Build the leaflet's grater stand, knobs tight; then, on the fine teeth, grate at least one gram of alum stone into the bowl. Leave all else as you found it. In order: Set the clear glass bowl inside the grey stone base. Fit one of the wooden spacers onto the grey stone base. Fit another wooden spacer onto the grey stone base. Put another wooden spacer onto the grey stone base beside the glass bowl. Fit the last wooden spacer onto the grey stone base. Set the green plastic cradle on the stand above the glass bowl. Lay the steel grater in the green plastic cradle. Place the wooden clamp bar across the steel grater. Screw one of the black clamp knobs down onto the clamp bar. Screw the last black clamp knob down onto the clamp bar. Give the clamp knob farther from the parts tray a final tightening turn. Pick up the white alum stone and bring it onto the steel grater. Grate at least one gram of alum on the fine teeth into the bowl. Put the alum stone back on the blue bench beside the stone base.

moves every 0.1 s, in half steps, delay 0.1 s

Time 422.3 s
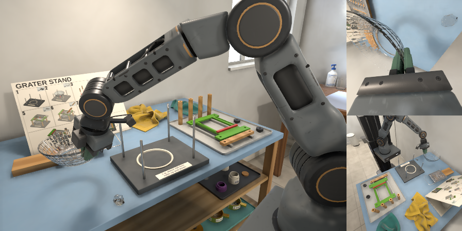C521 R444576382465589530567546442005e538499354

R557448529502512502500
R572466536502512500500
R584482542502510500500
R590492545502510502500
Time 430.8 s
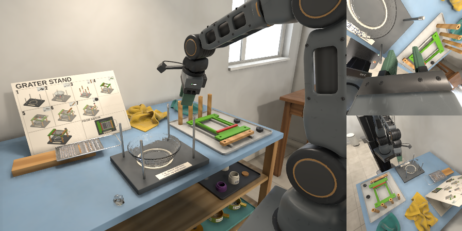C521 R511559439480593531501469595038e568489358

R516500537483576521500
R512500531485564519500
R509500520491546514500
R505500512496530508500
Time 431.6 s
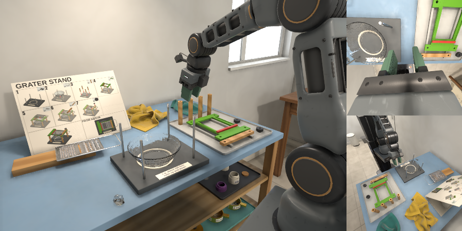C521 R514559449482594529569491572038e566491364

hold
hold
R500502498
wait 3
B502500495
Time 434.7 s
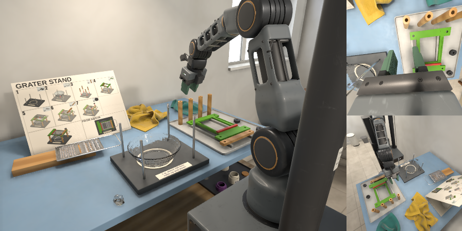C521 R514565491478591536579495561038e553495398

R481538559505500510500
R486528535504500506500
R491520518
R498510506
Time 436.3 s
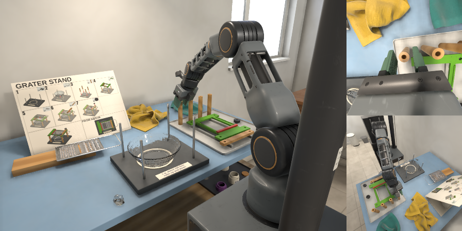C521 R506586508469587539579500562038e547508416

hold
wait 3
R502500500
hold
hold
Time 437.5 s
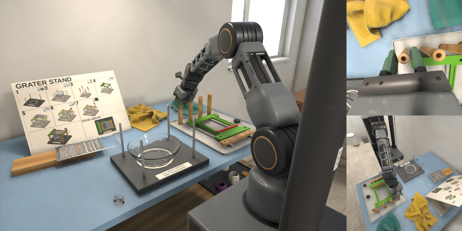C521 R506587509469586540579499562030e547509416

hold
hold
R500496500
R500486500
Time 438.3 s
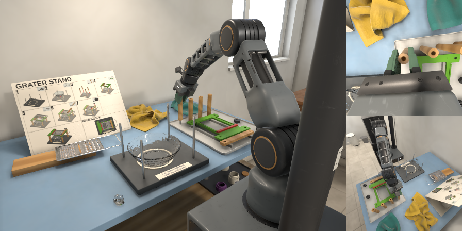C521 R506580508469586540579499562021e548507415

R481432471498492500500
R468444452498488500500
R453454432498484500500
R442464413498478498500
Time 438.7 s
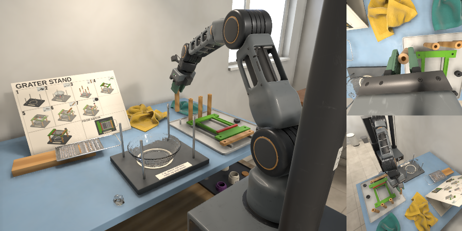C521 R501566500467587537575500567021e548502408

R437470405498476498500
R435472401498476500500
R435474401498476500500
R435474401498476500500
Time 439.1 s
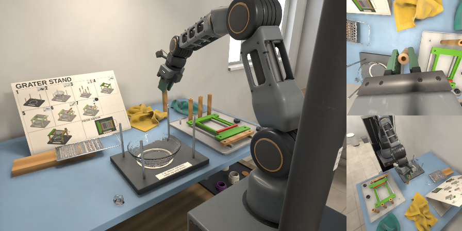C521 R487559479462587530562500579021e548495395

R435472401500476500500
R433472398500474500500
R433472398498474502500
R435472401498476502500
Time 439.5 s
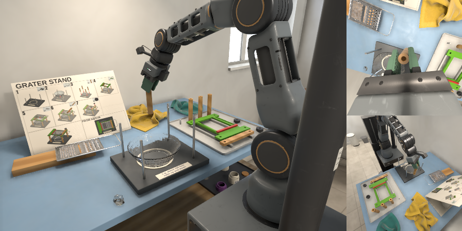C521 R473553457457588523546499589021e549492385

R437474403500476502500
R437476403502476502500
R442482413500478502500
R453490432500484502500
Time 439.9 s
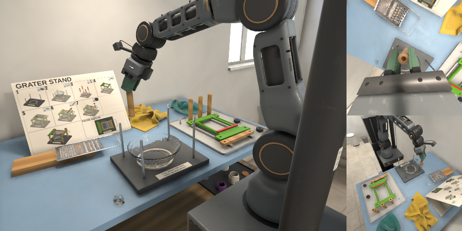C521 R460548435453587515529499596021e550490378

R468496454500488502500
R481502473
R493506488
R498504496500498500500
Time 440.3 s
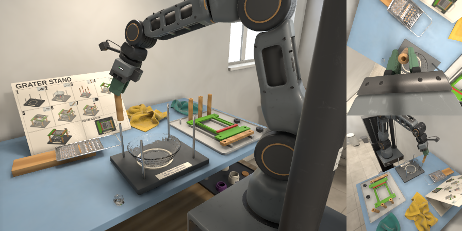C521 R454547426451587512522500597021e549490376

hold
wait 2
R498502502
R498504500
R496504500
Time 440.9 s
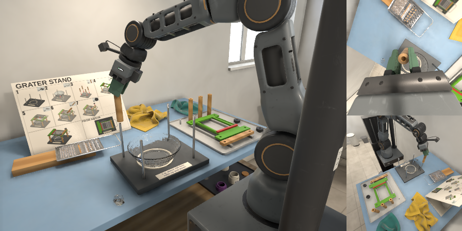C521 R453548426451587511522499598021e548490376

hold
R498502500
hold
hold
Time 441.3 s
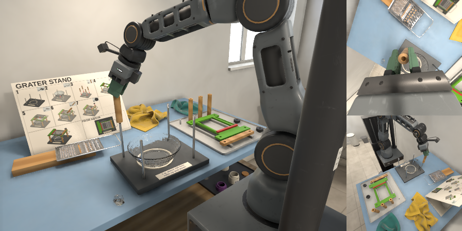C521 R453548426451587511522499598021e548490376

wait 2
R500502500
R500506500
R500508500
R502508500
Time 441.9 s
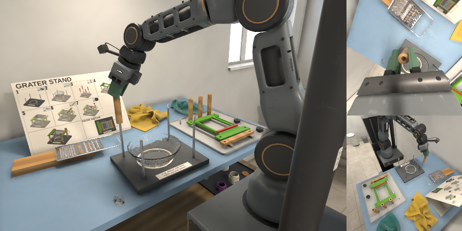C521 R453549426451587511522499598021e548490376

R502510500
R500510500
R500508500
R500506500
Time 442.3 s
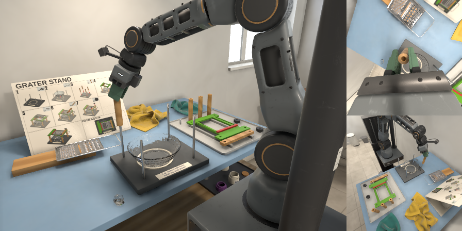C521 R453551426451587511522499598021e548490377

hold
hold
hold
R500514500
R500532500
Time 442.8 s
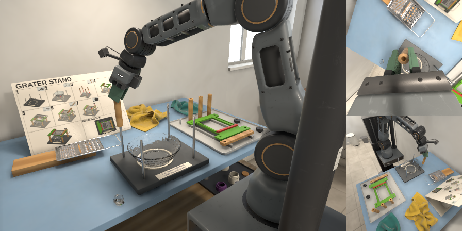C521 R453552426451587511522499598021e547490377

R500558500
R500578500
R500590500
R500590500
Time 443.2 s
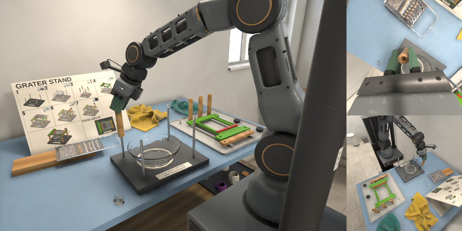C521 R453561426451587511521499598021e545491379

R500578500
R498558500
R498536500500500500500
R498518500
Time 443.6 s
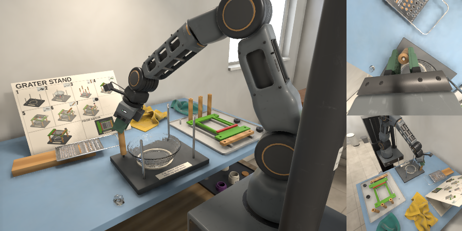C521 R453581426451586511522500598021e539494382

hold
R498502500
hold
hold
R500500500
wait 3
R498500500500500500517
hold
hold
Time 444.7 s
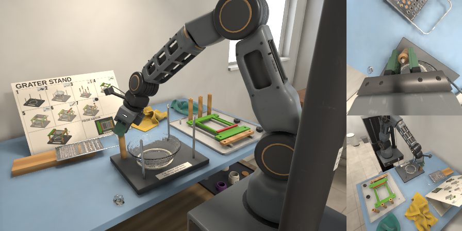C521 R453583426451586511522500598021e538494383

hold
R500500500
hold
R502496500
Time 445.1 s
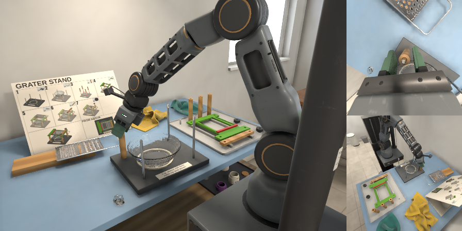C521 R453583426451586511522500598038e538494383

R502488500
R504474500
R508454502498504500500
R517444513498506500500
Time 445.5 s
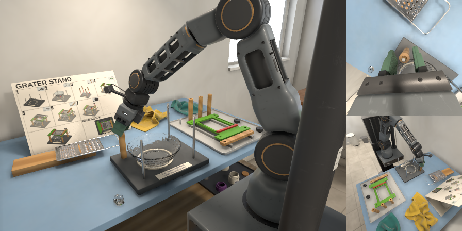C521 R453580426451586511522500598038e539494382

R531444530500510498500
R546454550500516498500
R560472571498522498500
R572486590498524498500
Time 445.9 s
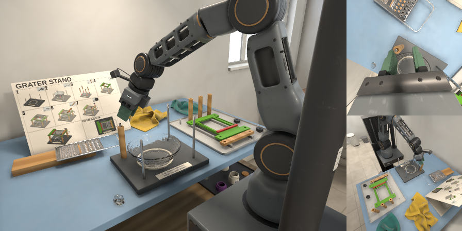C521 R460569432453587515530500596038e546491380

R577496598500524496500
R577500600500524498500
R579502602500526498500
R579504600500526498500
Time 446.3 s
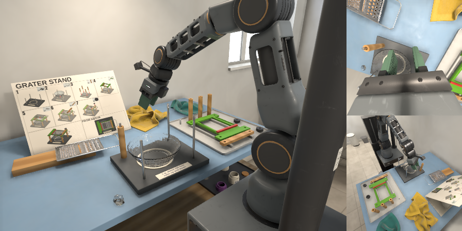C521 R476567453457588522547501588038e549491383

R581502600500526498500
R581502602502526500500
R579502600502524500500
R579504600502524500500
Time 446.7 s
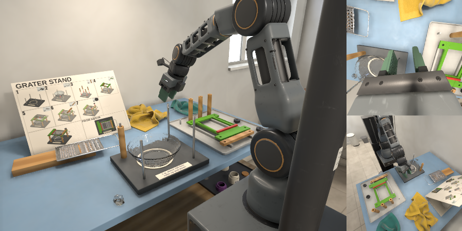C521 R493567475463588530563501578038e551493391

R581508602502526500500
R579510600502526500500
R573514596502524500500
R564520587504520502500
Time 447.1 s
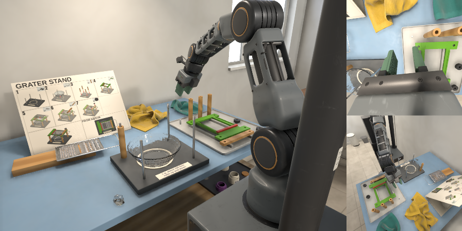C521 R509568494468588536575501566038e552498403

R548524573504516502500
R533526554502512500500
R514522531502508500500
R503516514
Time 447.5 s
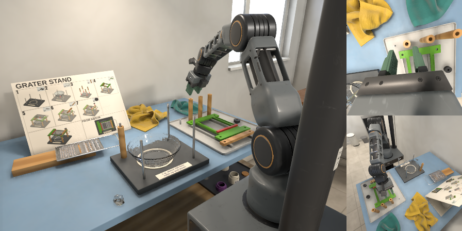C521 R522573513472587541584501555038e554505414

hold
hold
R498500500
hold
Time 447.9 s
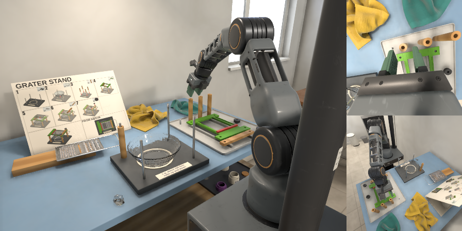C521 R522575515473586542585500553038e554506415

hold
R498508502
R496518504
R492530508
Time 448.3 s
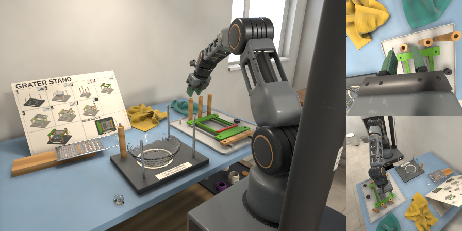C521 R522575515473586543585500553038e554506415

R490538509
R489540511
R491538512
R494526508
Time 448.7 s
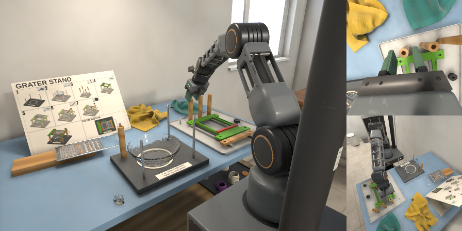C521 R520583517473586543585500553038e552510419

R496514504
R500506502
hold
hold
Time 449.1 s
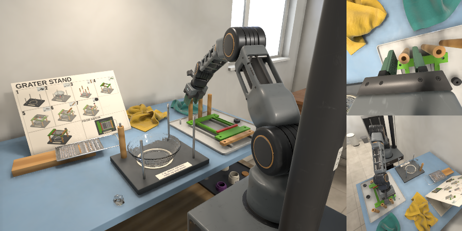C521 R519587518473586543585500553038e551512421

hold
R500500500500500500462
hold
hold
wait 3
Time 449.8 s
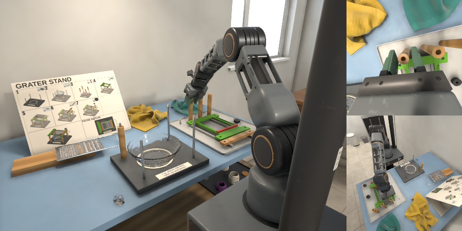C521 R519587518473586543585500553029e552512421

hold
hold
R500498498
R500490498
R500478500
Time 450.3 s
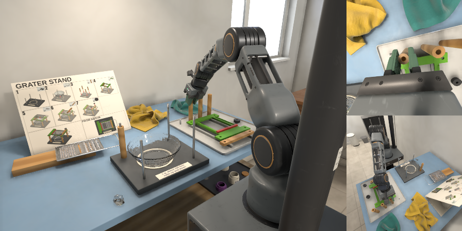C521 R519587518473586543585500553021e552512421

R500460500
R498444500
R497432490500498500500
R491424478500496500500
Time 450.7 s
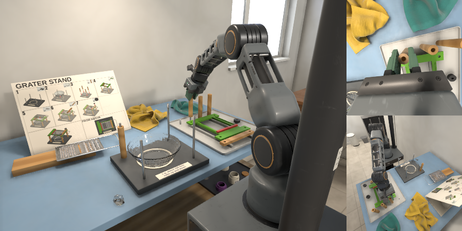C521 R519579518473586543585500553021e552510419

R482428457498492500500
R473436437498488500500
R464442418500486500500
R459446404500484498500
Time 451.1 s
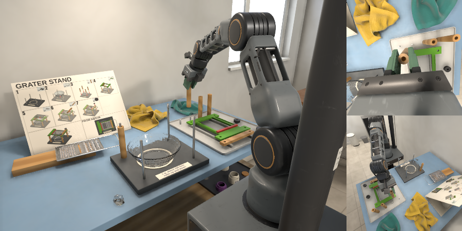C521 R516563509471587541581500558021e553502409

R457450396498482498500
R457450396498480500500
R457450396498480500500
R455450396498482500500
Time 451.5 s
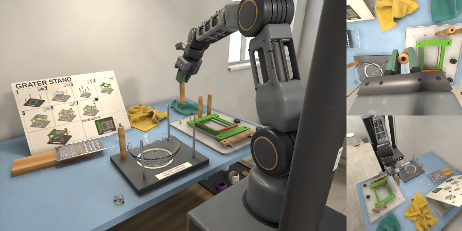C521 R507552487466587537573500568021e554493392

R455452398500482502500
R459456402500482502500
R466468416498484500500
R471480436500488500500
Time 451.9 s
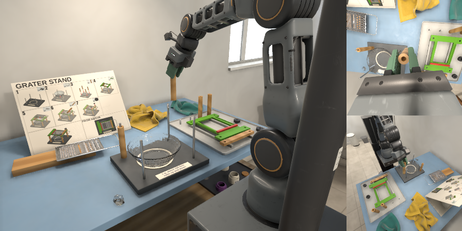C521 R498541464461586532563500577021e559489376

R482494461500492500500
R491502480
hold
hold
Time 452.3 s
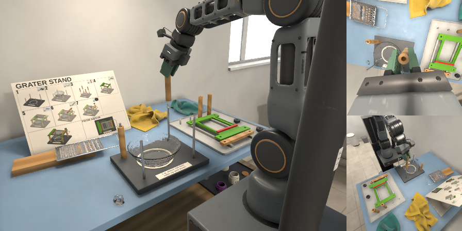C521 R494539455459587529558500581021e561488371

R500500500
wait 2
R498504500500498500500
R498510500
R498512500
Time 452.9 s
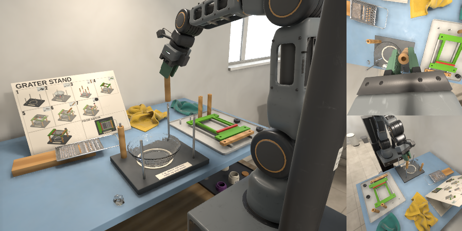C521 R493540454459587529558500582021e561488371

R500510500
R500508500
R500508500
R500508500
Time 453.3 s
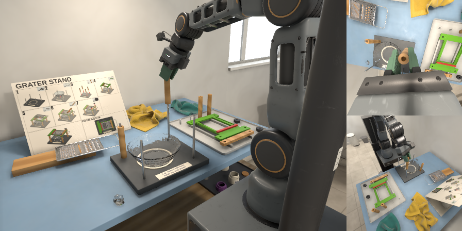C521 R493542454459587529558500582021e561488371

R500510500
R500508500
hold
hold
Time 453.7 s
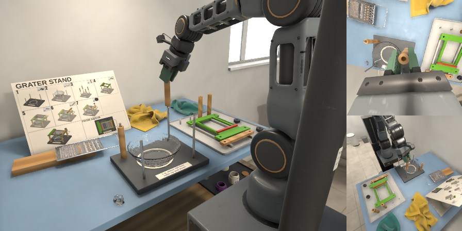C521 R493544454459587529558500582021e561488371

R500512500
R500530500
R500554500
R500572500
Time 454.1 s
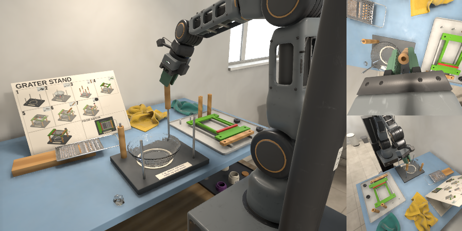C521 R493549454459587529558500582021e561488372

R500586500
R500592500
R500590500
R500584500
